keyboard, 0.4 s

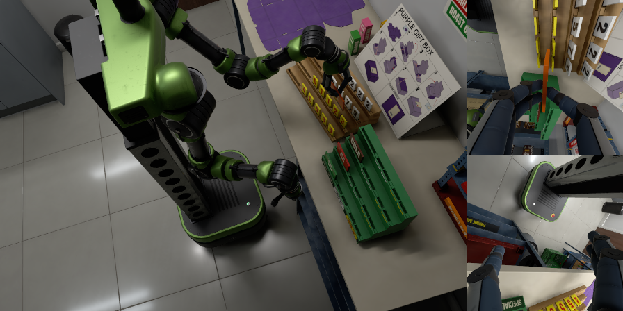R -24 1285 501, -30 87 39, -71 -48 52, 126, tips 0 -75 146, 12 74 147, -12 74 147. L 202 1118 783, 10 95 -29, 96 -1 29, 1, tips 0 9 145, 12 -10 146, -12 -9 146. Base. Camera 2210, -13 89 44, 99 15 0

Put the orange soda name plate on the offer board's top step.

L> d41 r14 s87 k1 e2 j1 x1
